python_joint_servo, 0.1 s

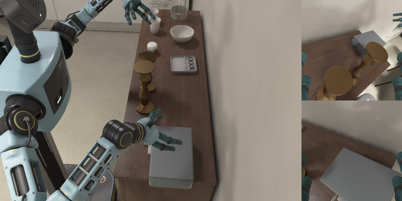R joints 42 60 -35 129 -114 57 -61, 505 -120 289, 60 56 -57, 55 -80 -22, 112, tips 19 -66 131, 19 66 131, -19 66 131, -19 -66 131. L joints -26 60 66 100 -57 95 -116, 374 449 371, 55 -71 -45, -60 -70 38, 112, tips 19 66 131, 19 -66 131, -19 -66 131, -19 66 131. Torso joints 718. Camera 498 -719 1052, -5 69 -72, 100 7 0
right.servo_j([0.728, 1.048, -0.618, 2.249, -1.982, 0.998, -1.064])
right.gripper.move(0.112)
right.move_thumb(0.019, -0.066, 0.131)
right.move_index(0.019, 0.066, 0.131)
right.move_middle(-0.019, 0.066, 0.131)
right.move_ring(-0.019, -0.066, 0.131)
left.servo_j([-0.450, 1.039, 1.152, 1.747, -0.986, 1.652, -2.022])
left.gripper.move(0.112)
left.move_thumb(0.019, 0.066, 0.131)
left.move_index(0.019, -0.066, 0.131)
left.move_middle(-0.019, -0.066, 0.131)
left.move_ring(-0.019, 0.066, 0.131)
torso.move(0.718)

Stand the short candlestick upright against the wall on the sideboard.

right.servo_j([0.728, 1.048, -0.618, 2.248, -1.982, 0.998, -1.065])
left.servo_j([-0.450, 1.041, 1.151, 1.746, -0.986, 1.651, -2.021])
